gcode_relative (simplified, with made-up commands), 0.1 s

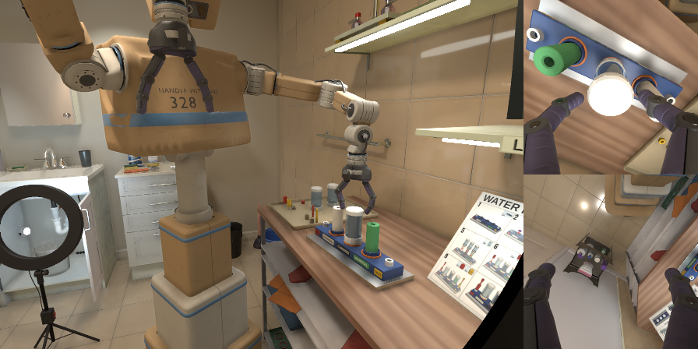R 293 -187 1300, 0 0 -100, 0 100 0, 126, tips 0 -74 146, 0 74 147. L 411 351 974, 0 1 -100, -99 -10 0, 64, tips 0 41 146, 0 -40 147. Base. Camera 815 -481 1286, -69 69 -22, 71 70 -2

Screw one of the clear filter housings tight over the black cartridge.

T2 G91 G1 X0.0 Y0.0 Z-2.2 A0.0 B0.3 C4.6 S63.6
